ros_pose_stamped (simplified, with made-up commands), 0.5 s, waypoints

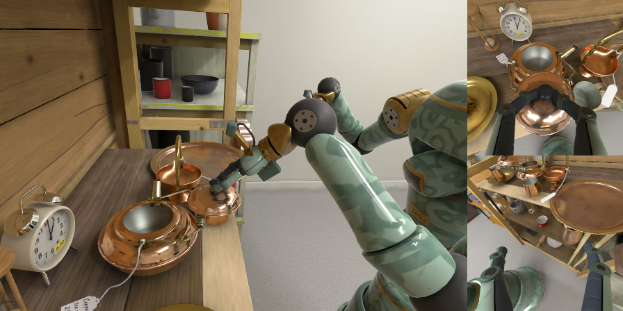R 279 -285 129, 66 48 -58, 54 -84 -8, 83, tips 0 -50 96, 0 49 97. L 536 54 147, 70 -23 -68, -32 -95 0, 10, tips 0 11 96, 0 -10 96. Camera 564 417 369, -13 -90 -43, -99 12 6
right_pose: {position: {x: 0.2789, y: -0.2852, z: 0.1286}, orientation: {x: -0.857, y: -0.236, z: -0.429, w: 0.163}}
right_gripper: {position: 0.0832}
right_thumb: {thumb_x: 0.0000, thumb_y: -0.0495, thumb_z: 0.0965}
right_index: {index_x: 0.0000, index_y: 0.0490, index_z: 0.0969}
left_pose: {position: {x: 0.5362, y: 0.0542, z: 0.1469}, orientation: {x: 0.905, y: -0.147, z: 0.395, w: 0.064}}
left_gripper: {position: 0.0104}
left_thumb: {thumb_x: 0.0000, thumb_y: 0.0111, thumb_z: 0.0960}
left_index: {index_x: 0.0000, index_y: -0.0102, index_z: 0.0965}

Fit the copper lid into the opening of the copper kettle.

right_pose: {position: {x: 0.2789, y: -0.2852, z: 0.1286}, orientation: {x: -0.857, y: -0.236, z: -0.429, w: 0.162}}
left_pose: {position: {x: 0.5945, y: 0.0471, z: 0.1426}, orientation: {x: 0.907, y: -0.142, z: 0.392, w: 0.062}}
left_gripper: {position: 0.0000}
left_thumb: {thumb_x: 0.0000, thumb_y: 0.0038, thumb_z: 0.0931}
left_index: {index_x: 0.0000, index_y: 0.0008, index_z: 0.0918}
